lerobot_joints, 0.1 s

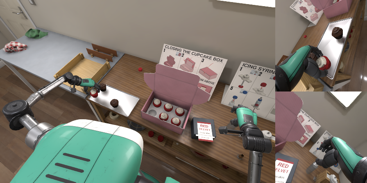R joints 12 52 14 118 54 -62 8, 531 -355 240, 43 7 -90, 89 14 44, 34, tips 15 23 125, 21 71 125, 4 71 125, -12 72 122, -28 74 110. L joints 43 91 -56 85 127 -51 -64, 437 496 68, 1 -1 -100, -76 65 -1, 55, tips 15 -12 124, 24 -82 125, 7 -82 126, -10 -40 61, -21 -40 55. Torso joints 300. Base. Camera 32 -150 913, 51 33 -79, 47 -88 -7
{"right_j1.pos": 12.3, "right_j2.pos": 52.4, "right_j3.pos": 13.5, "right_j4.pos": 118.0, "right_j5.pos": 54.1, "right_j6.pos": -62.3, "right_j7.pos": 7.8, "right_grip.pos": 35, "right_thumb_x.pos": 15.0, "right_thumb_y.pos": 22.6, "right_thumb_z.pos": 124.5, "right_index_x.pos": 21.0, "right_index_y.pos": 71.1, "right_index_z.pos": 125.3, "right_middle_x.pos": 4.1, "right_middle_y.pos": 71.2, "right_middle_z.pos": 125.3, "right_ring_x.pos": -12.4, "right_ring_y.pos": 71.8, "right_ring_z.pos": 121.7, "right_little_x.pos": -27.5, "right_little_y.pos": 74.1, "right_little_z.pos": 109.5, "left_j1.pos": 43.0, "left_j2.pos": 90.8, "left_j3.pos": -55.8, "left_j4.pos": 84.7, "left_j5.pos": 127.2, "left_j6.pos": -51.1, "left_j7.pos": -63.8, "left_grip.pos": 57, "left_thumb_x.pos": 15.2, "left_thumb_y.pos": -12.2, "left_thumb_z.pos": 124.3, "left_index_x.pos": 23.6, "left_index_y.pos": -81.5, "left_index_z.pos": 125.2, "left_middle_x.pos": 6.5, "left_middle_y.pos": -82.0, "left_middle_z.pos": 125.7, "left_ring_x.pos": -9.8, "left_ring_y.pos": -40.2, "left_ring_z.pos": 60.8, "left_little_x.pos": -21.0, "left_little_y.pos": -40.0, "left_little_z.pos": 55.2, "t1.pos": 300.0, "forward.pos": 0.0, "left.pos": 0.0, "turn_left.pos": 0.0}

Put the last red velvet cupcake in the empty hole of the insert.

{"right_j1.pos": 12.3, "right_j2.pos": 52.4, "right_j3.pos": 13.6, "right_j4.pos": 118.0, "right_j5.pos": 54.1, "right_j6.pos": -62.3, "right_j7.pos": 7.8, "right_grip.pos": 35, "right_thumb_x.pos": 15.1, "right_thumb_y.pos": 22.3, "right_thumb_z.pos": 124.6, "right_index_x.pos": 21.0, "right_index_y.pos": 71.2, "right_index_z.pos": 125.3, "right_middle_x.pos": 4.1, "right_middle_y.pos": 71.1, "right_middle_z.pos": 125.3, "right_ring_x.pos": -12.5, "right_ring_y.pos": 71.7, "right_ring_z.pos": 121.7, "right_little_x.pos": -27.5, "right_little_y.pos": 73.9, "right_little_z.pos": 109.5, "left_j1.pos": 45.6, "left_j2.pos": 93.9, "left_j3.pos": -52.2, "left_j4.pos": 88.3, "left_j5.pos": 125.2, "left_j6.pos": -55.6, "left_j7.pos": -58.1, "left_grip.pos": 41, "left_thumb_x.pos": 15.1, "left_thumb_y.pos": -17.8, "left_thumb_z.pos": 124.0, "left_index_x.pos": 23.5, "left_index_y.pos": -80.1, "left_index_z.pos": 125.1, "left_middle_x.pos": 6.5, "left_middle_y.pos": -78.7, "left_middle_z.pos": 125.5, "left_ring_x.pos": -9.8, "left_ring_y.pos": -41.1, "left_ring_z.pos": 59.6, "left_little_x.pos": -20.4, "left_little_y.pos": -40.2, "left_little_z.pos": 55.3, "t1.pos": 300.0, "forward.pos": 0.0, "left.pos": 0.0, "turn_left.pos": 0.0}
